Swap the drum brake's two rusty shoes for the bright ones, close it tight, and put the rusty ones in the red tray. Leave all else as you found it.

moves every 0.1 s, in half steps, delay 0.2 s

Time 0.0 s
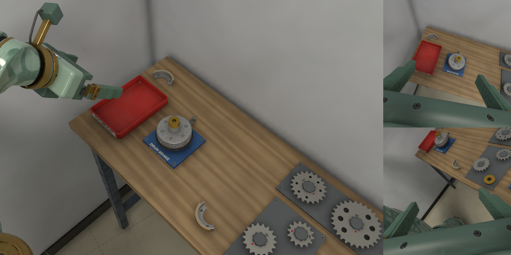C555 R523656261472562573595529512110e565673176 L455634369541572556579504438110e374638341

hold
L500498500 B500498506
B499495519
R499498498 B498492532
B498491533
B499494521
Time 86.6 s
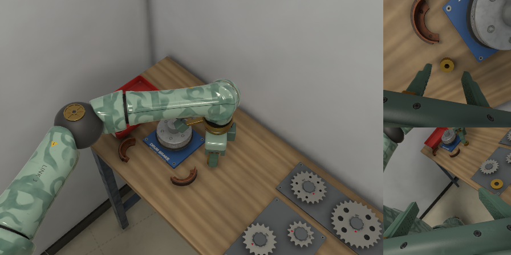C555 R520656266466562570594529520110e570672185 L515710372500600500507500600055e445652353

hold
L500518500502502499488
L501534502
L500536500
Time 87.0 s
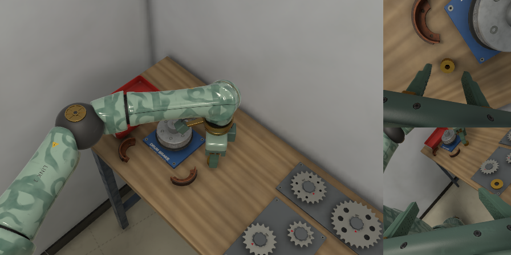C555 R520656265466562570594529520110e570673185 L515712372500600500507500600047e445654353

L500528500
L499514498
hold
hold
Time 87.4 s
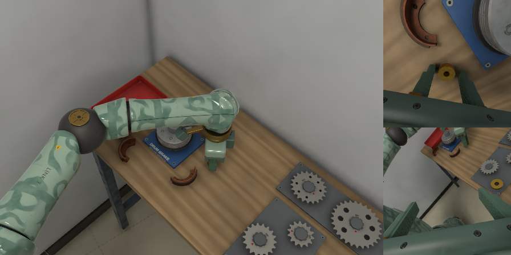C555 R520656266466562570594529520110e570673185 L516718372500600500508500600043e445657353

hold
L500498500500500500460
L500498500500500500460
L500498500500500500468
hold
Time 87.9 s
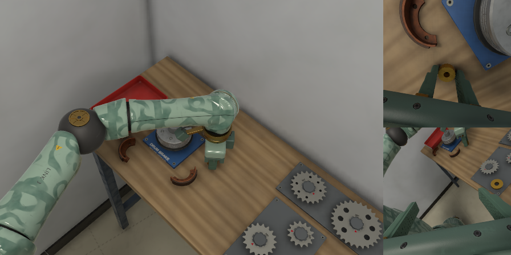C555 R520656266466562570594529520110e570673185 L516718372500600500508500600029e445657353

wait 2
L496476500500480500500
L491454504498458501500
L483448507498432501500
L479454511498408501500
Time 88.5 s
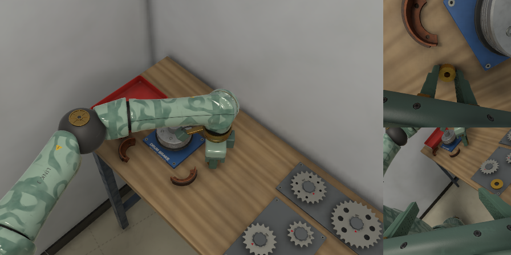C555 R520656266466562570594529520110e570673185 L515715372500600500497500600029e445654353

L476458515498396501500e479456502
L472460516499394503500
L470460517499394503500
L469464518498396501500
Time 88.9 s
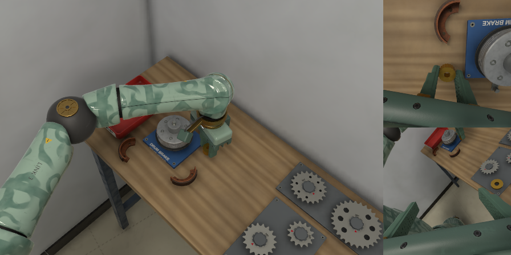C555 R520656266466562570594529520110e569672185 L510704376500600500426500567029e440645354

L467468519498396501500
L465468519498394501500
L465468519499394503500
L465470519499396503500
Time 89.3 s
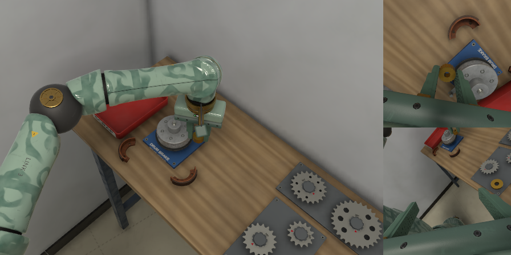C555 R520656266466562570594529520110e569672185 L504698379500600500400500503029e434639354

L466470521498396501500e477468497
L466470521498398501500e480468493
L467476519499414503500e482474493
L470484515501432502500
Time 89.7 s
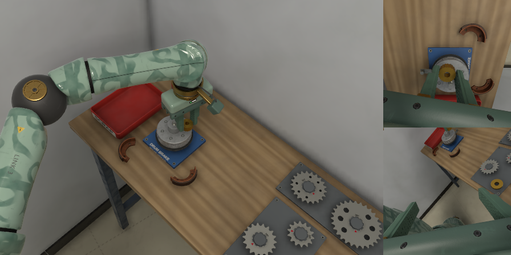C555 R520656266466562570594529520110e569672185 L495690385500600499436500424029e429632353

L479502511501458502500
L488510507500480500500
L493510503
hold
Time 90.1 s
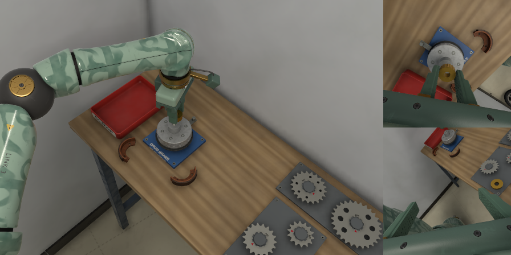C555 R520656266466562570594529520110e570673185 L490690388500600500465500406029e426630353

hold
hold
L498508501500494500500
L496518502500490500500
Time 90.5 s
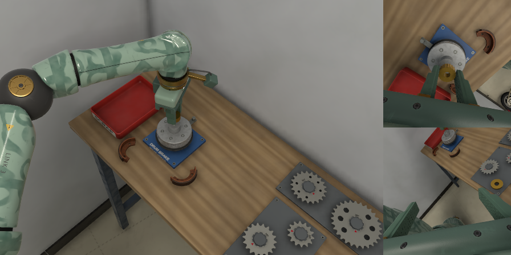C555 R520656266466562570594529520110e570673185 L490691388500600500466500406029e426630353

L496518500500490500500
L497514499500494500500
L497512499
L498510501
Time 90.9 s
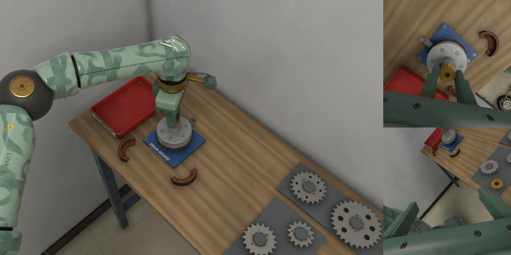C555 R520656266466562570594529520110e570673185 L489694388500600500473500404029e426632354

L500506500
hold
L498504501
hold
L498504501500504500500
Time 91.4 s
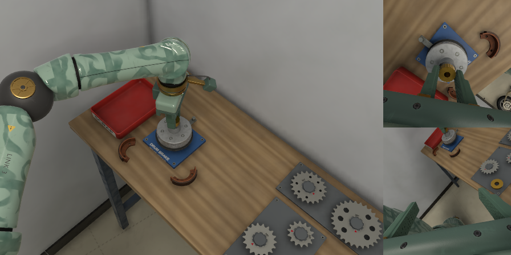C555 R520656265466562570594529520110e570673185 L489695388500600500473500404029e426632354

L498504501500532500500
L498504501500564500500
L498504501501590497500
L498504501501604497500
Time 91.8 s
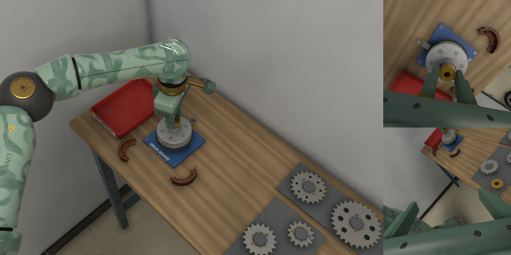C555 R520656265466562570594529520110e570673185 L490695388500600500443500418029e425634354

L498504501502610499500
L499504503502610499500
L499504503501610497500e499512503
L498504501503610497500
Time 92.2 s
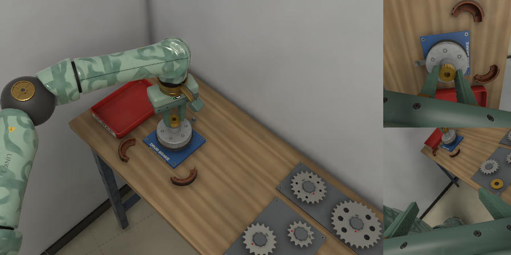C555 R520656265466562570594529520110e570673185 L490695388499600499401499486029e425638355

L500504500503610497500
L500502500501612497500
L500502500501612497500
L498502501501610497500
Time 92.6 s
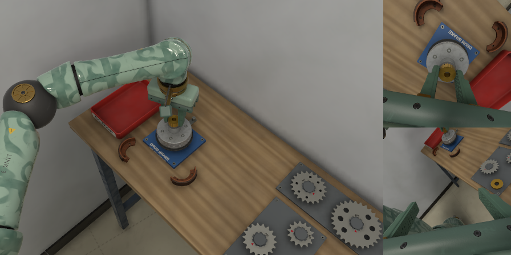C555 R520656265466562570594529520110e569673185 L490696388500600500423500564029e425642356

L498502501501610497500
L498502501501610497500
L498502501501610497500
L497502499501612497500
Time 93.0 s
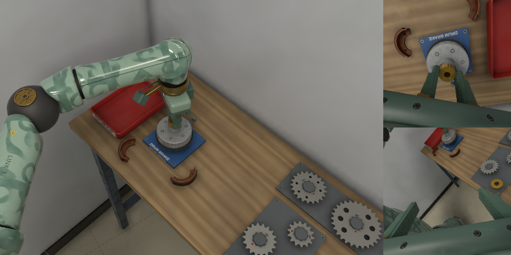C555 R520656265466562570594529520110e569672185 L490696388500600500496500600029e424646357

L497502499502612499500e498512501
L497502499502610499500
L497502499502610499500
L496502502501612497500
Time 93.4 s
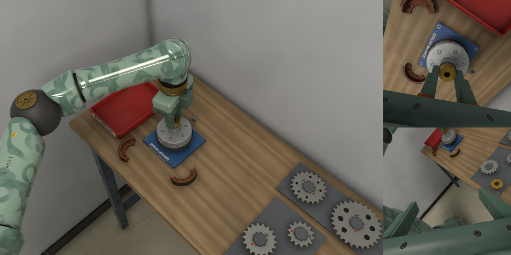C555 R520656265466562570594529520110e570673185 L490696388500600500571500570029e424649357

L496502502501612497500
L496502502504610498500
L497502499504610498500
L496502500501610497500
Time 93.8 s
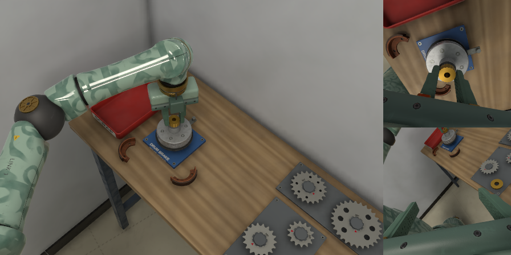C555 R520656265466562570594529520110e570673185 L490696388500600500600500504028e425653357

L496500500501612497500
L496500500501612497500e500512500
L496500502501610497500
L496500502501610497500
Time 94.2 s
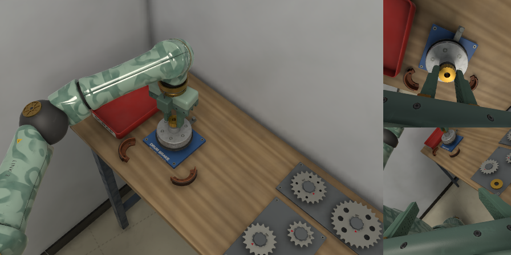C555 R520656265466562570594529520110e570672185 L490696388500600500562500422028e426656357

L496500502501610497500
L496500502502608499500
L496500502502598499500
L496500502502580499500
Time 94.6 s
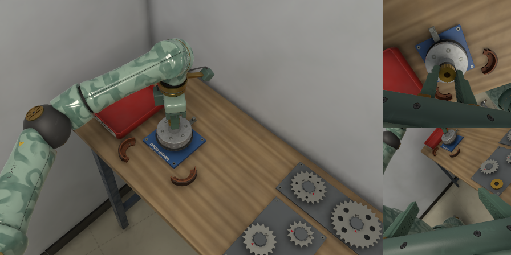C555 R520656265466562570594529520110e569672185 L490696388500600500495500400028e427660357

L494500502500546500500
L494500502500516500500
hold
hold
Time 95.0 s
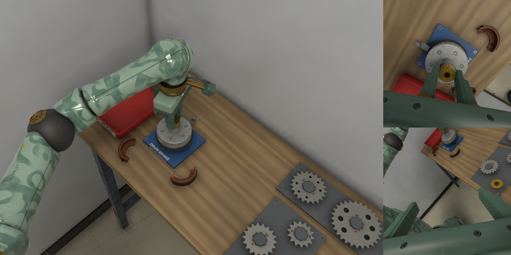C555 R520656265466562570594529520110e569672185 L490696388500600499458500409028e428663356

L496500502501500502515
hold
L496500502
hold
L499498498500476500500
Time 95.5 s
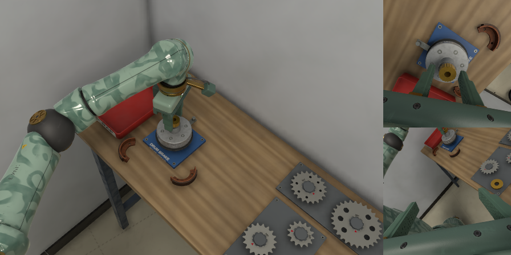C555 R520656266466562570594529520110e569672185 L489696388500600500458500409043e428662356

L499498498500430500500
L500498500500398500500
L500498500498390501500
L499500498498390501500
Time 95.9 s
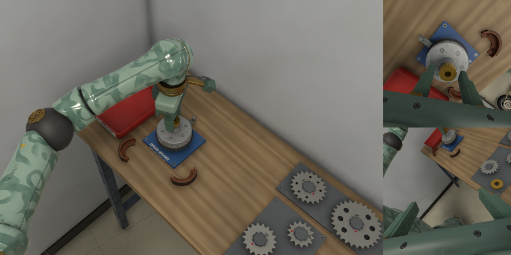C555 R520656266466562570594529520110e569672185 L489696388500600500503500400043e427660357

L499498498498388501500
L499498498498388501500
L499498498499390503500
L501498497499390503500
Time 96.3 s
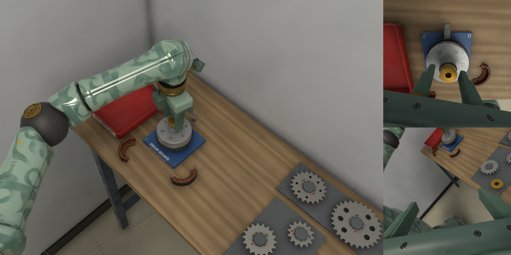C555 R520656266466562570594529520110e569672185 L489696388500600500570500428043e425656357

L502498499500388500500
L500498500500388500500
L497498499498390501500
L499498498498390501500
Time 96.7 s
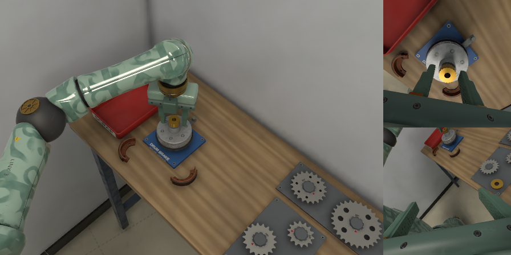C555 R520656266466562570594529520110e569672185 L490696388500600500600500505043e425653357

L500498500499390503500
L500500500499388503500e499478498
L501500497498388501500
L499498498498390501500
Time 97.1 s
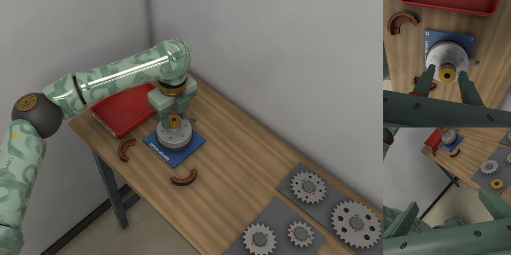C555 R520656266466562570594529520110e570673185 L490696388500600500562500578043e424649357

L499498498498390501500
L499498498498388501500
L499498498498388501500
L500498500498390501500
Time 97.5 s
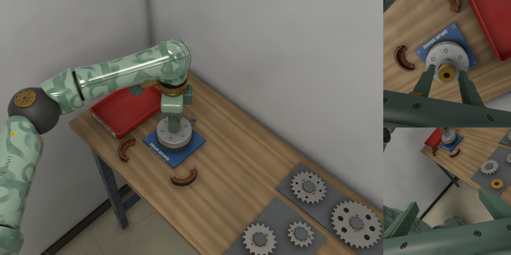C555 R520656266466562570594529520110e570673185 L490696388500600500482500598043e424645357

L500498500498390501500e501480497
L499498498498388501500
L499498498498388501500
L499498498499390503500
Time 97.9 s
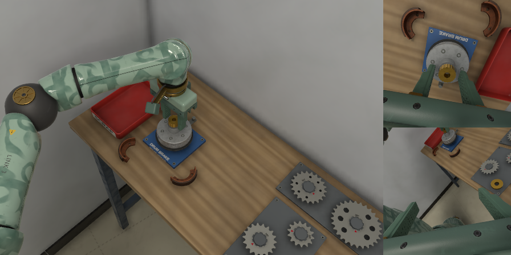C555 R520656266466562570594529520110e570673185 L490696388500600500414500551043e424641356

L500498500499390503500
L502498499498390501500e507476495
L499498498498390501500
L499498498498388501500
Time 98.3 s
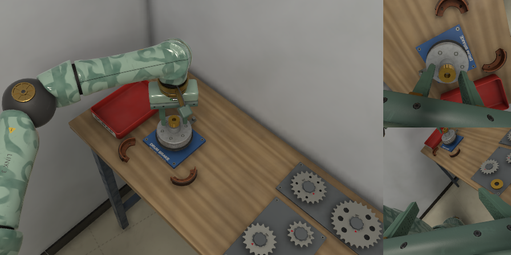C555 R520656266466562570594529520110e569672185 L490696388500600500405500469043e425637355

L499500498498388501500
L500500500500414500500
L500498500500460500500
hold
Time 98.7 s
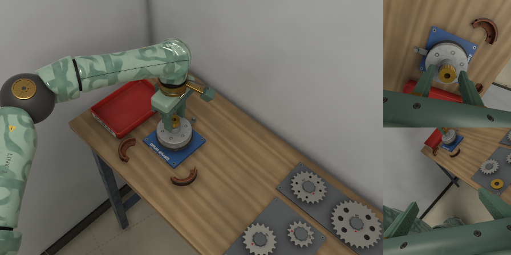C555 R520656266466562570594529520110e569673185 L490696388500600500464500407043e425633354

L499498498
hold
L499498498500500500460
L500498500500500500460
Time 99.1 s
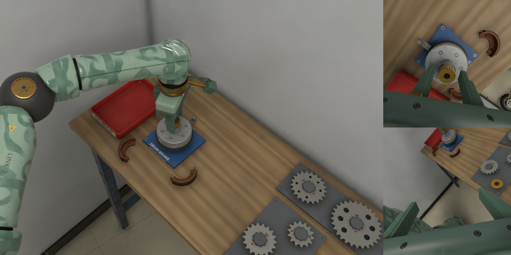C555 R520656266466562570594529520110e569672185 L490696388500600500468500405043e426633354

L498498501500500500462
hold
L499500498502526499500
L499500498502570499500
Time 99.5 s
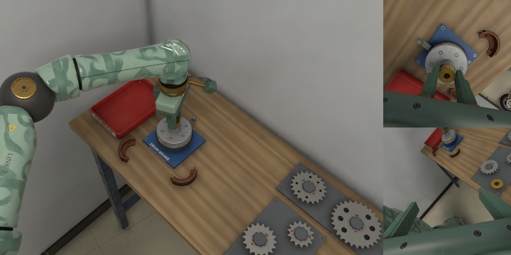C555 R520656265466562570594529520110e569672185 L490696388500600500465500406029e426633354

L499500498502600499500
L498500501502608499500e494514502
L498500501502608499500
L500500500503608497500
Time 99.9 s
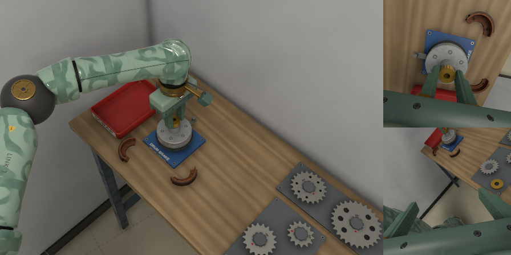C555 R520656265466562570594529520110e570673185 L490696388500600499416499445029e425636355

L501500502503610497500
L501500502503610497500
L501500502501608497500
L501500502501608497500
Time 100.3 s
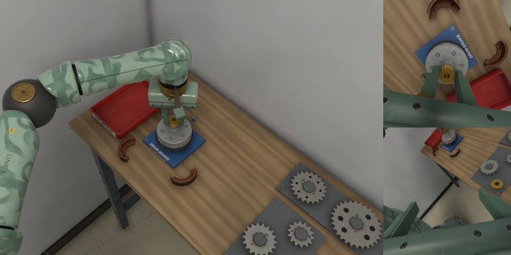C555 R520656265466562570594529520110e570673185 L490696388499600500406499535029e424641356

L503500501502610495500e494514502
L503500501500610496500
L503500501501608497500
L503500501501608497500
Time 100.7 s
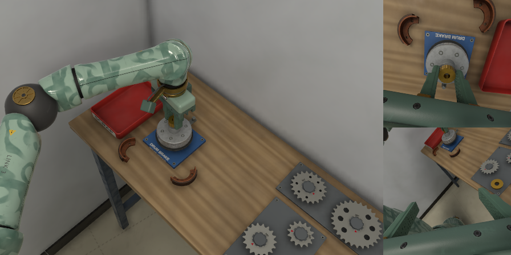C555 R520656265466562570594529520110e570673185 L489696388499600500454500589029e424644356

L504500498501610497500
L504500498501610497500
L504500498500610496500
L504500498500610496500e500512500
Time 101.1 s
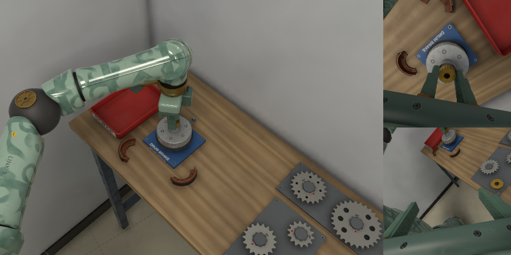C555 R520656266466562570594529520110e570673185 L489696388499600500535500594029e424648357

L501500497501608497500
L501500497501608497500
L501500497501610497500
L501500497501610497500
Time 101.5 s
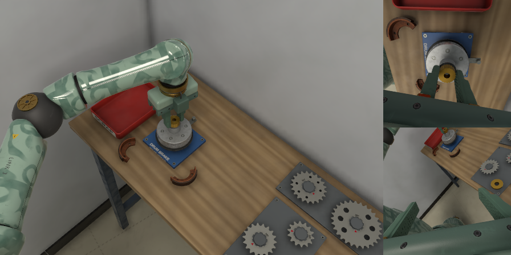C555 R520656266466562570594529520110e569672185 L490696388499600500596501527028e425651357

L501500497501610497500
L501500497503610497500
L501500497501610497500
L501500497501610497500
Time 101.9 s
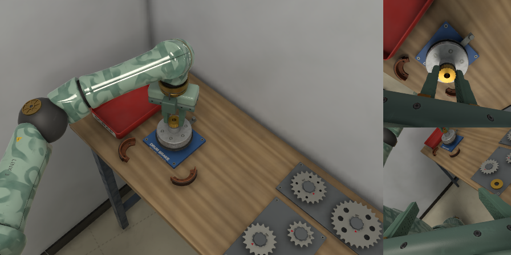C555 R520656266466562570594529520110e569672185 L490696388499600500590501456028e426655357

L499500498500608496500
L499500498499608498500
L499500498499610498500e502510499
L499500498499610498500
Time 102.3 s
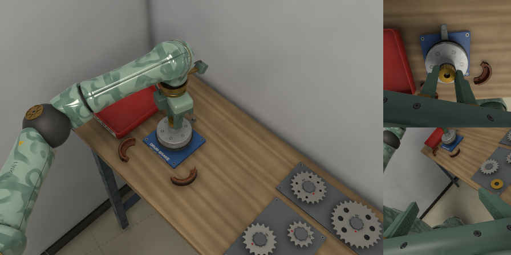C555 R520656265466562570594529520110e569672185 L490696388500600500528500404028e427660356

L497500499499584498500
L497500499499540498500
hold
hold
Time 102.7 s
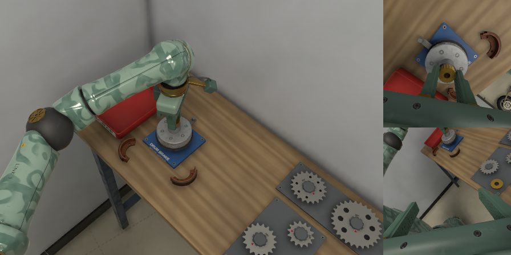C555 R520656265466562570594529520110e569672185 L490696388500600500469500405028e427662356

L497500499500498500515
hold
hold
hold
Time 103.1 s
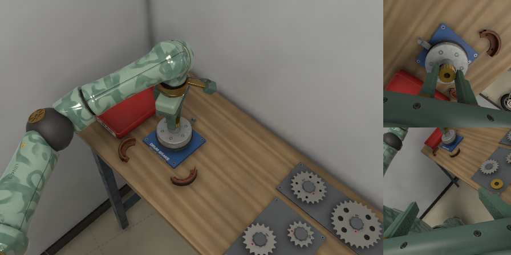C555 R520656266466562570594529520110e569673185 L490697388500600500469500405043e427662356

L502498499500492500500
L500498500500454500500
L500498500498412501500
L499498498498392501500
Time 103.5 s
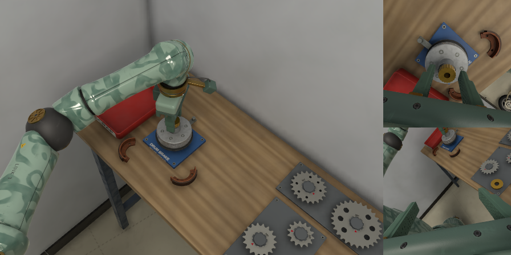C555 R520656266466562570594529520110e569673185 L490697388500600500484500401043e427661356

L499498498499390503500
L499498498499390503500
L500498500500390500500
L500498500500390500500
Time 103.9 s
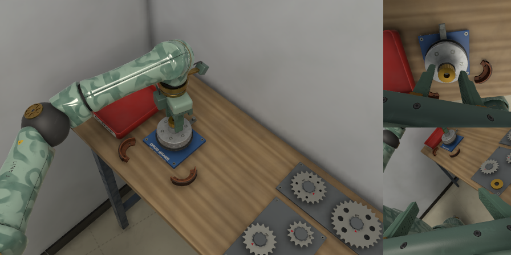C555 R520656266466562570594529520110e569672185 L490697388500600500562500421043e426657357

L497498499498390501500
L497500499498390501500
L499500498498390501500
L499498498498390501500
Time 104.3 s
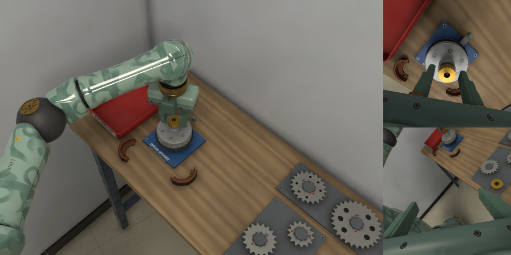C555 R520656266466562570594529520110e569672185 L490697388500600500600500494043e425653357

L500498500499390503500
L500498500499390503500
L499498498498390501500
L499498498498390501500
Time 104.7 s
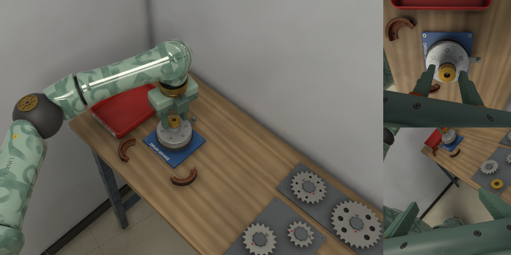C555 R520656266466562570594529520110e569672185 L490697388500600500563500578043e425650357

L500498500498390501500
L500498500498390501500e499478498
L499498498498390501500
L499498498499390503500
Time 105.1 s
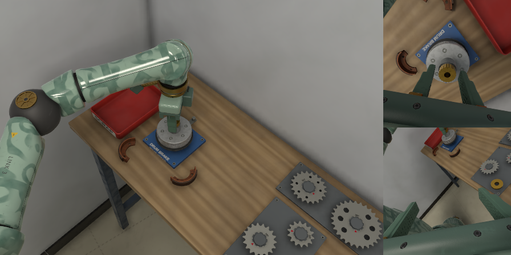C555 R520656266466562570594529520110e569672185 L490697388500600500494500600043e424646357

L499498498499390503500
L500498500498390501500
L499500498498390501500
L499498498498390501500
